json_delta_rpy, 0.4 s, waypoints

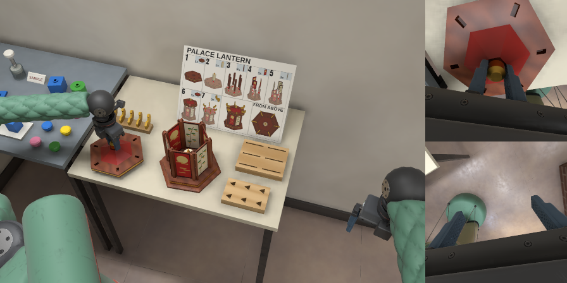R 510 -537 340, 0 0 -100, 0 -100 0, 110. L 579 356 72, -1 0 -100, -20 -98 0, 27. Base. Camera -48 -439 1236, 54 33 -78, 50 -87 -2

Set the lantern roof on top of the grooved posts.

{"right": {"position": {"x": 0.3, "y": 0.1, "z": 0.0}, "rotation": {"roll": 0.0, "pitch": -0.1, "yaw": 0.0}}, "left": {"position": {"x": 1.8, "y": -0.8, "z": 64.3}, "rotation": {"roll": 0.1, "pitch": -0.1, "yaw": 0.0}, "grip": 0.00}, "base": {"forward": 0.0, "left": 0.1, "turn_left": 0.0}}
